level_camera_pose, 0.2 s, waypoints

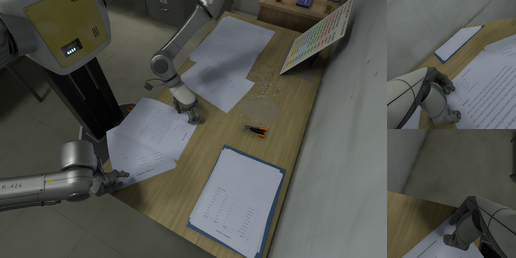R -246 735 251, 49 77 42, -58 64 -50, 14, tips 15 29 134, 16 71 135, 7 47 80, -11 44 71. L -37 745 528, 0 100 0, -79 0 62, 48, tips 13 -19 134, 26 -83 135, 7 -83 135, -11 -44 71. Base. Camera 761, 0 85 53, 100 0 0
R439684313549577542442564450014t500500500i500500500m500500500r500500500 L491686382500600500421500562048t500500500i500500500m500500500r500500500 B500500500

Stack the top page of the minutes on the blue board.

R439684313549577542441564451018t501500500i498510501 L490687379500600500421500562048
